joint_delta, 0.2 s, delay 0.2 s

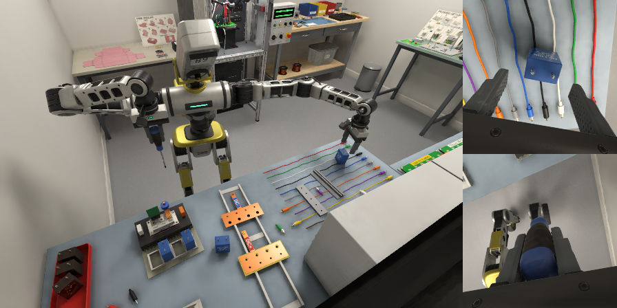R joints 132 51 -92 119 -51 103 -109, 300 -180 298, 0 0 -100, 3 -100 0, 29. L joints 102 87 -99 62 -91 93 -126, 340 658 109, 1 0 -100, -98 18 -1, 76. Torso joints 391. Base. Camera 958 -85 807, -70 19 -69, 26 97 0

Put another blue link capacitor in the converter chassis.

R500500500500500500500471 L443504472508535428512500 B500500500
